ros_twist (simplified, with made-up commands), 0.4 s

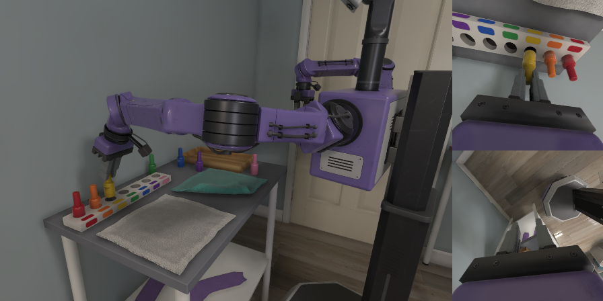R 371 -270 193, 1 0 -100, -98 18 -1, 34. L 554 562 105, 41 11 -91, -26 97 0, 14. Base. Camera -145 863 390, 62 -73 -29, -76 -65 2

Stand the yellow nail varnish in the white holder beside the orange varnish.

right_twist: {linear: {x: 0.000, y: 0.000, z: 0.000}, angular: {x: 0.00, y: 0.00, z: 0.00}}
right_gripper: {position: 0.034}
left_twist: {linear: {x: 0.000, y: 0.001, z: -0.049}, angular: {x: 0.00, y: 0.00, z: 0.00}}
left_gripper: {position: 0.000}
cmd_vel: {linear: {x: 0.000, y: 0.000}, angular: {z: 0.000}}
